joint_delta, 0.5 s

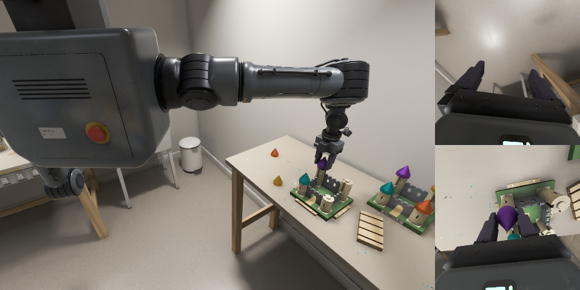R joints 44 90 -69 71 -66 8 -52, 300 -713 987, 0 0 -100, -82 -57 0, 43. L joints 0 -1 17 99 -5 -99 -12, 419 348 875, 0 0 -100, 0 100 0, 94. Torso joints 557. Base. Camera -437 -318 1515, 86 6 -51, 5 -100 -3

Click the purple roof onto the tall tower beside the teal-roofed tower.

R486489491492523503504491 L500500502501500499499500 B500500500
